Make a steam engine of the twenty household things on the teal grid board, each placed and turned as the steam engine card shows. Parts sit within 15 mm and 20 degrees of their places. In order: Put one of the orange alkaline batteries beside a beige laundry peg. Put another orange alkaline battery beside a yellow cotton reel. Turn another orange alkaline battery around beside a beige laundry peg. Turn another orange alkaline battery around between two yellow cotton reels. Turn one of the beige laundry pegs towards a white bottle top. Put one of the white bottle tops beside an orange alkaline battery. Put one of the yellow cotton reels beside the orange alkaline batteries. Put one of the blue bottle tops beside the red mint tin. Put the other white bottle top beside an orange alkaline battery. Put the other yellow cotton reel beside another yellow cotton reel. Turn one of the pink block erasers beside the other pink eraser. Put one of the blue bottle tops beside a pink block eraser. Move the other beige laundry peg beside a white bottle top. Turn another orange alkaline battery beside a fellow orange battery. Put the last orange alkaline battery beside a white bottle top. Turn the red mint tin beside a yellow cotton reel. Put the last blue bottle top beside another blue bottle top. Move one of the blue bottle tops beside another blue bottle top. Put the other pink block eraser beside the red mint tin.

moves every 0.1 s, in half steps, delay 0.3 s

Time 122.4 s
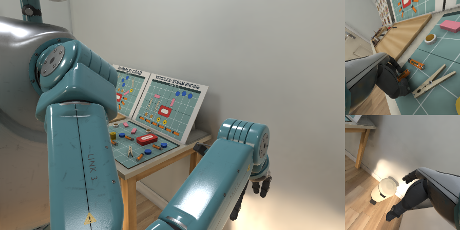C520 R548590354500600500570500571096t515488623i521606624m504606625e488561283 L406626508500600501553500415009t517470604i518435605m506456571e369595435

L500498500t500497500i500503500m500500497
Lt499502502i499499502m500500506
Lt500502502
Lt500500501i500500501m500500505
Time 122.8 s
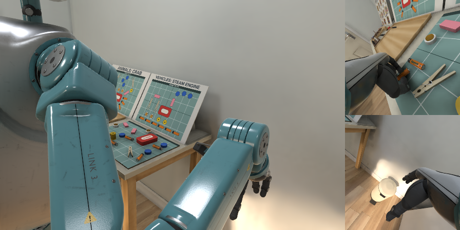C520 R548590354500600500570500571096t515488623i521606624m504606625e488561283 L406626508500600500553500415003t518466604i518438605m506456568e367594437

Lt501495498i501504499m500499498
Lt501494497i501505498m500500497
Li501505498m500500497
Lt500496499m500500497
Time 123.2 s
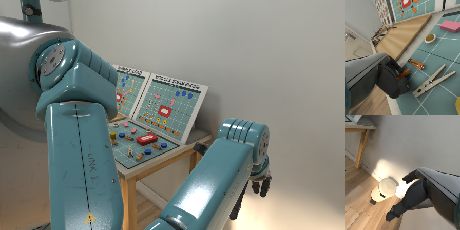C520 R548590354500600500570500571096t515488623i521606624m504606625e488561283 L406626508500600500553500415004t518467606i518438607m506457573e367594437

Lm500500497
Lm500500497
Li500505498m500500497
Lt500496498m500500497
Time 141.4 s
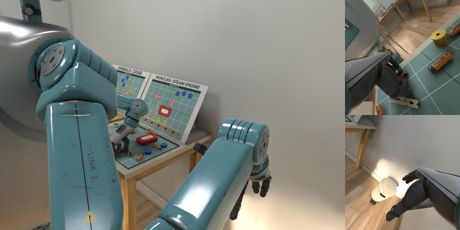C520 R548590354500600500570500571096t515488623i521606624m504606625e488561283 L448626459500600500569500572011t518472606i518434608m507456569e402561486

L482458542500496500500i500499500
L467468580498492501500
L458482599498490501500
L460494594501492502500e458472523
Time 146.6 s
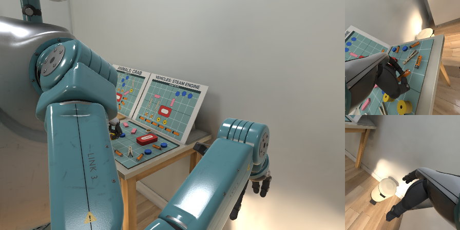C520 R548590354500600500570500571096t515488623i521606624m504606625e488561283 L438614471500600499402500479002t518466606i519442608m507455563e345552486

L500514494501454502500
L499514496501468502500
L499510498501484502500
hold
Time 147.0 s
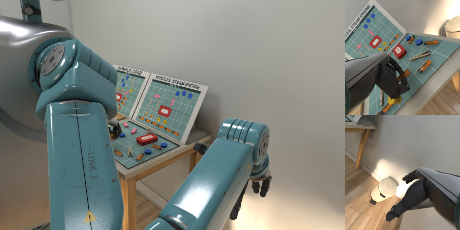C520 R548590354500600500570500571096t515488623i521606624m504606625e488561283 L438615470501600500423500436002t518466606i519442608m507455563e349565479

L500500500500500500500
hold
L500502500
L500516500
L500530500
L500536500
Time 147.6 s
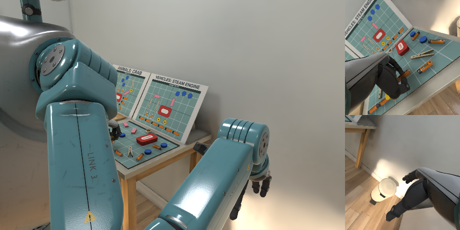C520 R548590354500600500570500571096t515488623i521606624m504606625e488561283 L438616469500600500431500428002t518466606i519442608m507455563e351570476

L500534500
L500526500
L500516500t501497499i501505498
L500508500t500499499i500502499
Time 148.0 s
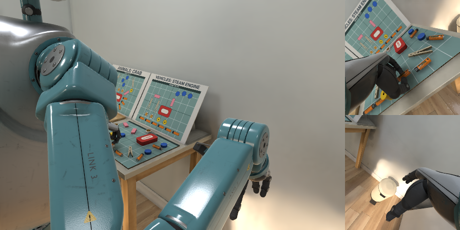C520 R548590354500600500570500571096t515488623i521606624m504606625e488561283 L438621469500600500430500428002t518466606i519442608m507455563e351571475

L500504500t500501500i500499500
Lt500501500
Lt500503501i500498500
Lt500503500i500498500
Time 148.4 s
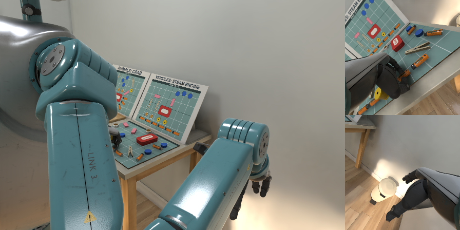C520 R548590354500600500570500571096t515488623i521606624m504606625e488561283 L438625469500600500430500428002t518466606i519442608m507455563e351572474

Lt499505501i499494500m500500502
Lt500504500i499494500m500501506
Lt500502500i499494500m500502507
Li499497500m500501507
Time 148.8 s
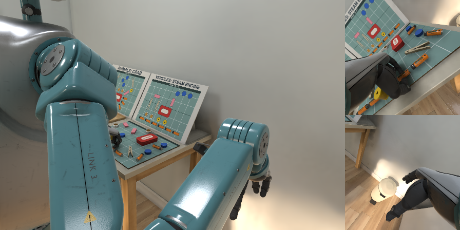C520 R548590354500600500570500571096t515488623i521606624m504606625e488561283 L438626469500600500430500428006t518469607i518440608m507455563e351572474

L500488500i500499501m499500506
L500474500t500499500i500501501
L500462500t500498499i500502499
L498456501500498500500t500496499i500503499m500500499
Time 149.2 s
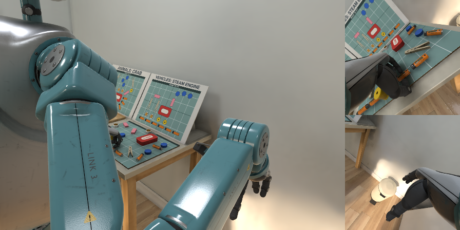C520 R548590354500600500570500571096t515488623i521606624m504606625e488561283 L438626469500600500430500428011t518472606i517434607m507457570e351572474

L495458509500490500500t500498499i500502499m501500500e508492514
L492466518500480500500t500502500i500499500m500500501e508496510
L486482529500464500500t500504501i500497501e508506499
L480494540500450500500
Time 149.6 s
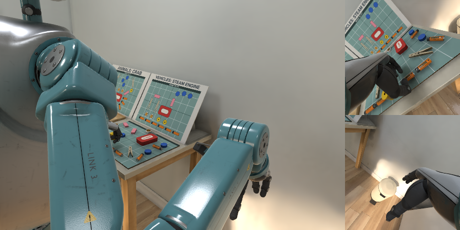C520 R548590354500600500570500571096t515488623i521606624m504606625e488561283 L438618469500600500431500428009t518470606i518435607m506457573e351571475

L474500549501440502500
L472500554501436502500
L472500554500434500500
L472500554500434500500
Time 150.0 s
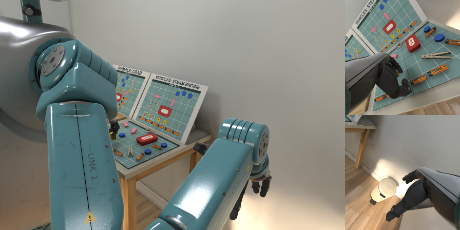C520 R548590354500600500570500571096t515488623i521606624m504606625e488561283 L435614476501600500451500413012t518473606i518433608m506457574e352571476

L470500555501434502500e526516494
L476500553503438501500e528496517
L484500541502452499500e524446566
L484500530501466502500e518428577
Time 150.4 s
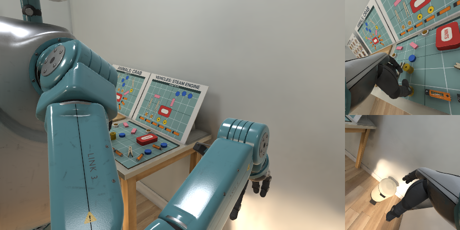C520 R548590354500600500570500571096t515488623i521606624m504606625e488561283 L429614487501600499498499400013t518473607i518433608m506457574e356576472

L483500526499472503500e513440555
L487500520500474500500e513456538
L488500520500474500500e511466528
L488500520500476500500e510474520
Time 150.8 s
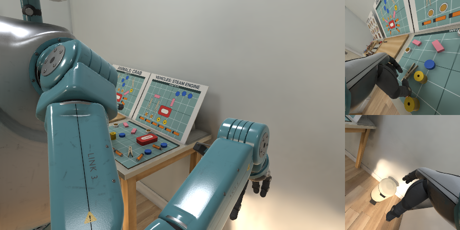C520 R548590354500600500570500571096t515488623i521606624m504606625e488561283 L424614496500600500534500406013t518473607i518433608m506457574e361568482

L493498514500484500500e507484512
hold
hold
hold
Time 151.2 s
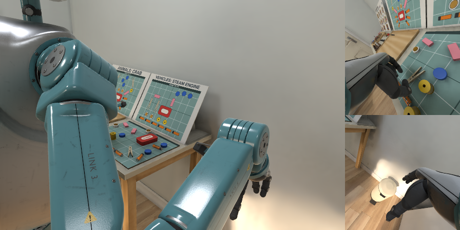C520 R548590354500600500570500571096t515488623i521606624m504606625e488561283 L422614501500600500552500414013t518473607i518433608m506457574e363560489

L500520500
L500540500
L500548500
L500546500
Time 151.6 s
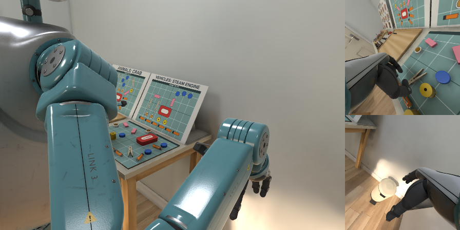C520 R548590354500600500570500571096t515488623i521606624m504606625e488561283 L421614501500600501554500416013t518473607i518433608m506457574e363559489

L500536500
L500522500t500497500i500503500
L500510500t500495500i500505500
L500504500i500506500
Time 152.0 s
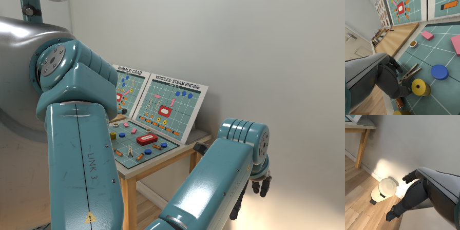C520 R548590354500600500570500571096t515488623i521606624m504606625e488561283 L421624501500600500554500416013t518473607i518433608m506457574e364563487

Li500505500
Li501505500
Lt500499500i501505500
Lt500498500i501505500
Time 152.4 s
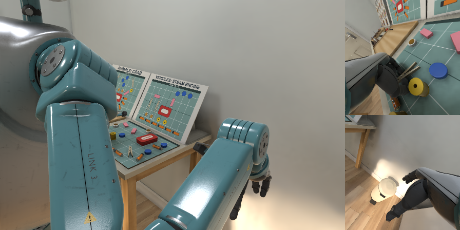C520 R548590354500600500570500571096t515488623i521606624m504606625e488561283 L421626502500600501554501416007t518469607i518437608m506457574e364564487

Lt500497500i500505500
Lt500500499i500501499
Lt500498498i500502498m500500499
L499492498t501496497i501504497m500500497
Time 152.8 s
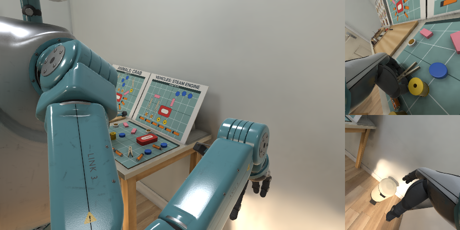C520 R548590354500600500570500571096t515488623i521606624m504606625e488561283 L421626502500600501554501416003t518467607i519441608m506457574e364564487

L499476498t501495498i501505498
L500458500t501495498i501506498m500500497
L501452502498502501500m500500497
L501456504498512501500t500495498m500500497e493474514
L502466506500524500500i501506497m500500497e486470514
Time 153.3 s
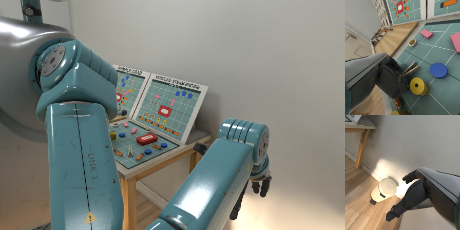C520 R548590354500600500570500571096t515488623i521606624m504606625e488561283 L421623501500600501554500416002t518466605i519442607m506457572e364563487

L505480507500540500500
L506494510500556500500m500500497
L507500512500566500500
L506500515500572500500m500500497
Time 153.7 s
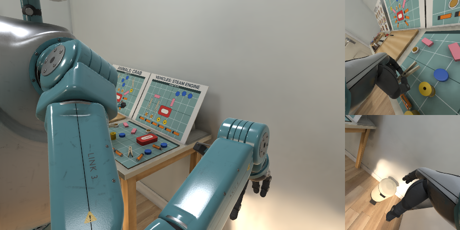C520 R548590354500600500570500571096t515488623i521606624m504606625e488561283 L422614502500600500546500411002t518466606i518442608m506457568e362558490

L506500515500574500500
L508500514499574498500
L508500514499574498500m500499499
L506500515499576498500
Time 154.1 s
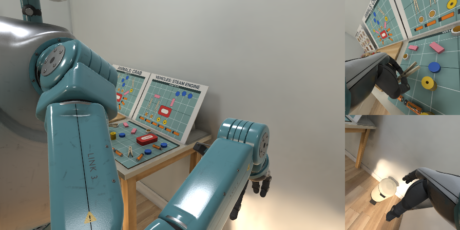C520 R548590354500600500570500571096t515488623i521606624m504606625e488561283 L423614504500600500508500400002t518466606i518442608m506456565e352550491

L508500514497576499500
L508500514498574501500
L508500514500572500500
L506500515499570498500e498474505
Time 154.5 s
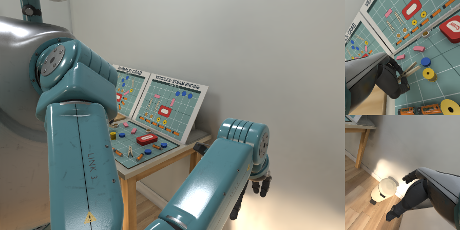C520 R548590354500600500570500571096t515488623i521606624m504606625e488561283 L424614507499600500454500411002t518466606i518442608m506456564e342541490

L505500513499564498500e508478510
L506498515499558498500
L505500513500556500500
L506500510500556500500
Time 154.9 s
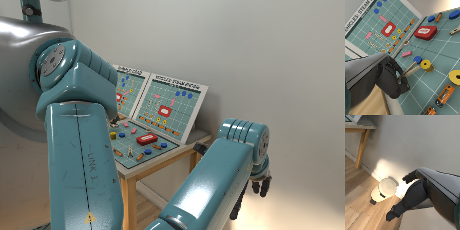C520 R548590354500600500570500571096t515488623i521606624m504606625e488561283 L426614510499600500414499449002t518466606i518442608m506456563e340535490

L507500508500556500500
L506500510500562500500
L507500512498570501500
L509502512497572499500
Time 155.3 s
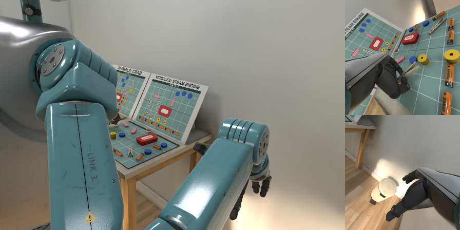C520 R548590354500600500570500571096t515488623i521606624m504606625e488561283 L427614513499600500400499495002t518466606i518442608m506456563e343534492

L509508512499568498500
L508512510500556500500
L506514509500540500500
L502510506502524499500
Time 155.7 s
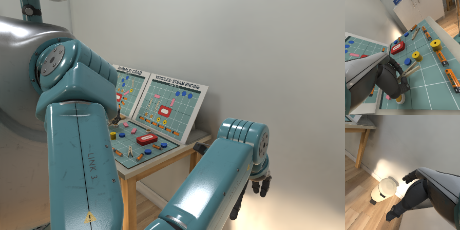C520 R548590354500600500570500571096t515488623i521606624m504606625e488561283 L429614516500600500409500542002t518466606i518442608m506456563e352539495

L501506502503510501500
L500502500
hold
hold
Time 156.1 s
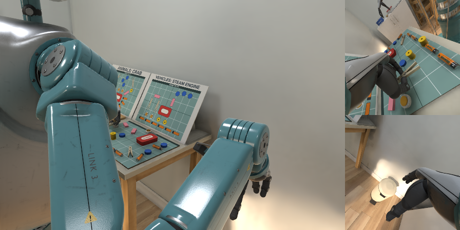C520 R548590354500600500570500571096t515488623i521606624m504606625e488561283 L430616518501600499427501569002t518466606i518442608m506456563e363543497

L500500500500500500500
L500502500
L500514500
L500528500
L500536500
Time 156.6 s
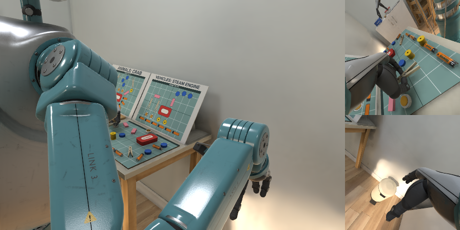C520 R548590354500600500570500571096t515488623i521606624m504606625e488561283 L430617518500600500428500569002t518466606i518442608m506456563e363543497

L500536500
L500526500
L500516500t500497499i501505498
L500508500t500499499i500502499
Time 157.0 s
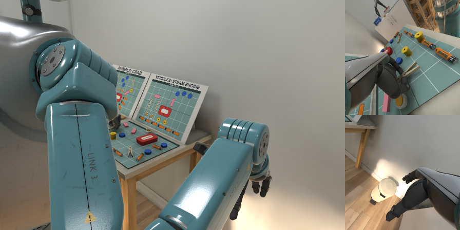C520 R548590354500600500570500571096t515488623i521606624m504606625e488561283 L430623518500600500428500569002t518466606i518442608m506456563e365546496

L500504500t500501500i500499500
hold
Lt500503500i500498500
Lt500503500i500497500
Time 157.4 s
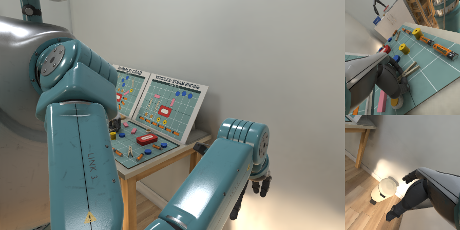C520 R548590354500600500570500571096t515488623i521606624m504606625e488561283 L430626518500600500428500569002t518466606i518442608m506456563e366548496

Lt500506500i499493500m500500502
Lt500504500i499492501m500501506
Lt499503500i498493501m500502507
L500500500i499495501m500501507
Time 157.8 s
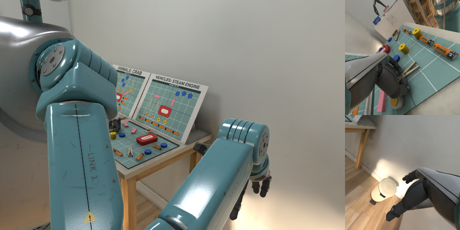C520 R548590354500600500570500571096t515488623i521606624m504606625e488561283 L430626518500600500428500569006t518470606i519440607m506456563e366548496

L500488500t500500501i499496501m500500505e498488505
L500474500t500499501
L500454500t500499500i500501500m500499502
L500444500i500503500
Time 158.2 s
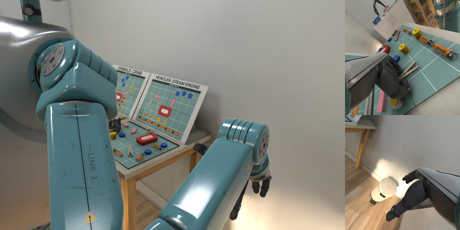C520 R548590354500600500570500571096t515488623i521606624m504606625e488561283 L430626517500600500428500569013t517473606i517433608m506457571e366548496

L500442500
L500450500i500502500
L500470500
hold
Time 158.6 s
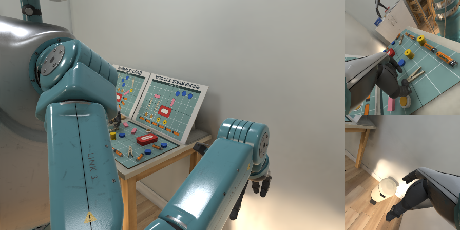C520 R548590354500600500570500571096t515488623i521606624m504606625e488561283 L430616517500600500428500569012t517472606i517433608m506456574e363543497

hold
hold
Lt500500501i500499502m500500501
Lt501506509i499491511m500499510
Lt501520517i501478517m498486535
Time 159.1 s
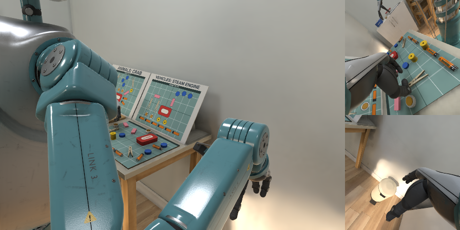C520 R548590354500600500570500571096t515488623i521606624m504606625e488561283 L430610518500600500428500569012t517472606i517434608m506456574e361540497

Lt500531516i505467513m499463547
Lt501532508i504473505m500443539
Lt499521501i506487500m502456517
Lt497510499i504494499m502473502
Lt497505499m501487499
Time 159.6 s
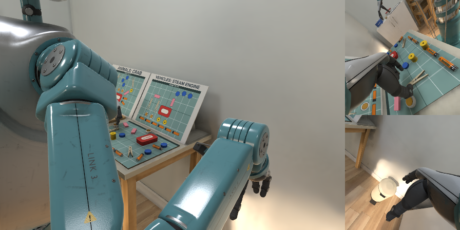C520 R548590354500600500570500571096t515488623i521606624m504606625e488561283 L430610518500600500428500569046t518490623i518411625m504445608e361540497

hold
L499498503t499494501i500506501m500506500
L500494511500496500500t499488501i500512501m500512500
L499490520500490500500t500485501i500512500m500512500
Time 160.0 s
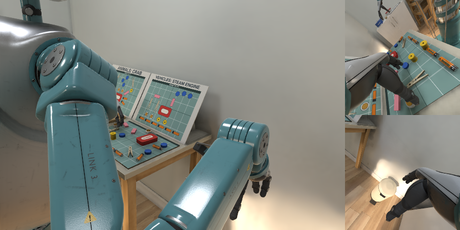C520 R548590354500600500570500571096t515488623i521606624m504606625e488561283 L430610518500600500428500569096t516511623i524395624m506397625e361541497

L497492531500482500500t500488500i500511500m500512500
L497498540500478500500t500489500i500511500m500512500
L498500544500478500500t500488500i500512500m500512500
L499500539500478500500t500488500i500511500m500512500
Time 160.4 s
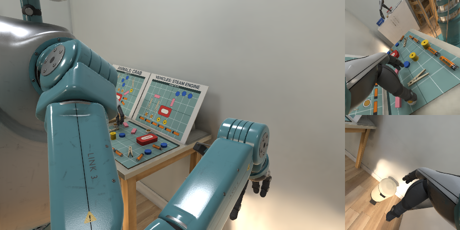C520 R548590354500600500570500571096t515488623i521606624m504606625e488561283 L430609520500600500426500567080t515501624i524406626m506405625e361540497

L498500533500482500500t500497500i499500500m500501500
L496500523500486500500t500494500i500502500m500503500
L498500512t500498500i500504500m500503500
Lt500497500i500505500m500504500
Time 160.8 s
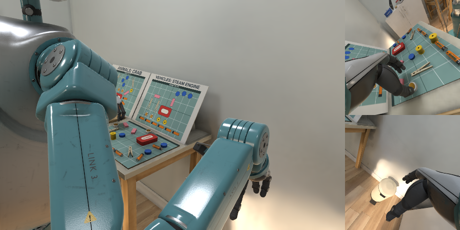C520 R548590354500600500570500571096t515488623i521606624m504606625e488561283 L429609528500600500416500554052t515487625i524420625m506420625e362540498

Lt500498500i500501500m500501500
L502500499t500493499i500502499m500503499
L500504500t500499500i500501500m500501500
L502522499t500501500
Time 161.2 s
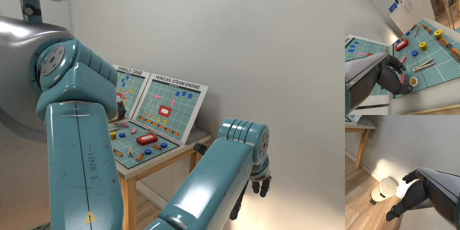C520 R548590354500600500570500571096t515488623i521606624m504606625e488561283 L429609532500600500412500548044t515483625i524423626m506424625e363541498

L502538499e515510500
L501546502m500499500
L501544502
L499534498
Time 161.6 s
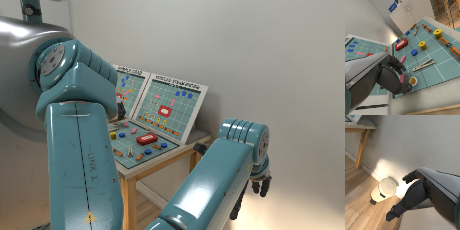C520 R548590354500600500570500571096t515488623i521606624m504606625e488561283 L429611531500600500413500549040t515480624i524424625m506425625e363542497

L500520500t500497500i500504500m500503500
L500510500t500495500i500505500m500509500
L500504500i500505500m500506500
Lt500496500i500506500m500505500
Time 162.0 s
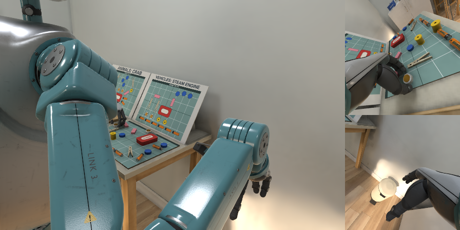C520 R548590354500600500570500571096t515488623i521606624m504606625e488561283 L429620531500600500413500549042t515482624i524424626m506424625e367545497

Lt500499500i500501500m500499500
Lt500494499i500502499m500502499
hold
Lt500493498i500503499m500504499
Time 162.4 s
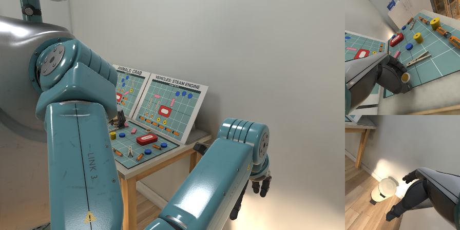C520 R548590354500600500570500571096t515488623i521606624m504606625e488561283 L429621532500600500413500548032t515478625i524430626m506431625e368546497

Lt500494499i500503500
Li500504500m500503500
Lt501494499i499504499m500503499
Lt501492498i499506499m500505499
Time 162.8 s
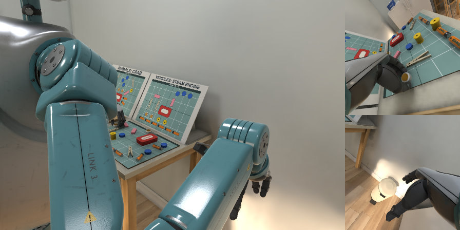C520 R548590354500600500570500571096t515488623i521606624m504606625e488561283 L429621532500600500413500549026t515474624i524432625m506433624e368546497

Lt501490498i499506499m500505499
Lt501489498i499506499m500505499
Lt501488497i499507498m500505498
Lt501486497i499508498m500506498
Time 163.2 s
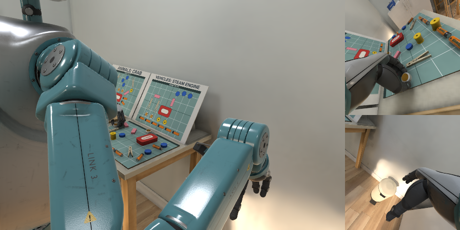C520 R548590354500600500570500571096t515488623i521606624m504606625e488561283 L429621532500600500413500549024t515473624i524433625m506434624e368546497

L500500500t501488497i499507498
L500494500t501490498i500506499m500504499
L500486500t501491498
L500476500t501493498i500505499m500503499
